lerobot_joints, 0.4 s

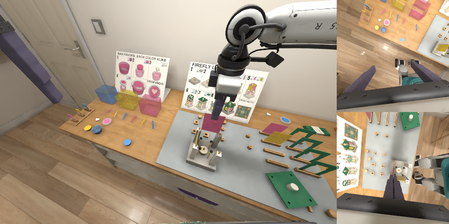R joints 121 39 -109 107 -67 89 -5, 417 -181 246, -2 -7 -100, -93 37 0, 1. L joints 156 57 -118 108 -49 108 -121, 331 290 403, 0 0 -100, 18 -98 0, 128. Torso joints 373. Base. Camera 151 -3 543, 70 -3 -72, -4 -100 0
{"right_j1.pos": 121.4, "right_j2.pos": 39.0, "right_j3.pos": -109.4, "right_j4.pos": 106.9, "right_j5.pos": -67.1, "right_j6.pos": 88.7, "right_j7.pos": -5.3, "right_grip.pos": 1, "left_j1.pos": 155.7, "left_j2.pos": 57.2, "left_j3.pos": -118.3, "left_j4.pos": 108.4, "left_j5.pos": -49.4, "left_j6.pos": 107.6, "left_j7.pos": -120.7, "left_grip.pos": 100, "t1.pos": 372.8, "forward.pos": 0.0, "left.pos": 0.0, "turn_left.pos": 0.0}

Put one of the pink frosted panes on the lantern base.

{"right_j1.pos": 120.8, "right_j2.pos": 38.9, "right_j3.pos": -109.7, "right_j4.pos": 107.1, "right_j5.pos": -67.8, "right_j6.pos": 88.1, "right_j7.pos": -5.2, "right_grip.pos": 0, "left_j1.pos": 155.7, "left_j2.pos": 57.2, "left_j3.pos": -118.3, "left_j4.pos": 108.4, "left_j5.pos": -49.4, "left_j6.pos": 107.6, "left_j7.pos": -120.7, "left_grip.pos": 100, "t1.pos": 372.9, "forward.pos": 0.0, "left.pos": 0.0, "turn_left.pos": 0.0}
